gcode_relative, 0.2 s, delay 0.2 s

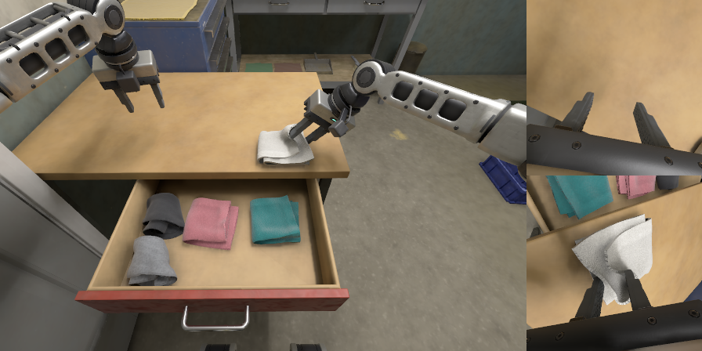R 583 -97 846, 19 53 -82, -1 84 54, 33. L 624 286 915, 24 7 -97, 27 -96 0, 61. Base. Head 0 49. Camera 118 0 1228, 66 0 -75, 0 -100 0

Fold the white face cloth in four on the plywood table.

T1 G91 G1 X-2.6 Y-16.7 Z13.4 A-1.0 B-0.6 C-0.1 S35.8
